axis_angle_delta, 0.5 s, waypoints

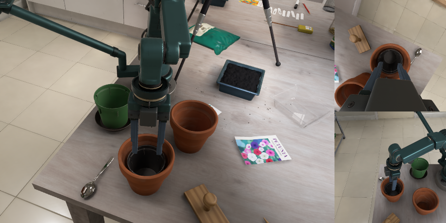R 350 -71 138, 11 -2 -99, -17 -98 0, 42. Camera 719 -128 613, -70 18 -69, 17 98 8

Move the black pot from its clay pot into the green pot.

position: 0.0 0.0 -4.2
